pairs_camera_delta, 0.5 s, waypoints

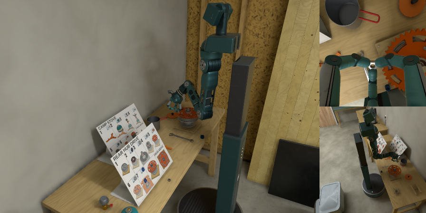R 114 27 1847, -14 80 59, 98 1 21, 13, tips 0 -15 135, 13 7 135, -13 7 135. Base. Camera 996, -2 -91 -42

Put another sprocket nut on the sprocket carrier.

position x=+66 y=+3 z=+53 rotation rx=-11.2 ry=+10.5 rz=-4.1 grip=-13 thumb thumb_x=+0 thumb_y=+2 thumb_z=-2 index index_x=-4 index_y=-4 index_z=-3 middle middle_x=+4 middle_y=-5 middle_z=-3 | base forward=+0 left=+0 turn_left=+0.0
